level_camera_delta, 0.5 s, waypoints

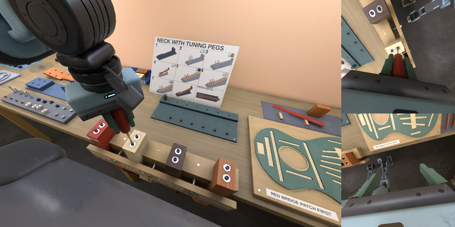R 404 145 -38, 0 100 0, 94 0 -34, 110. L -112 236 176, -1 100 0, -84 -1 -54, 26. Base. Head 20 48. Camera 448, 0 74 67, 100 0 0

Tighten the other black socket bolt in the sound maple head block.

R500500500 L496501501499626500474 B500500500 E500500
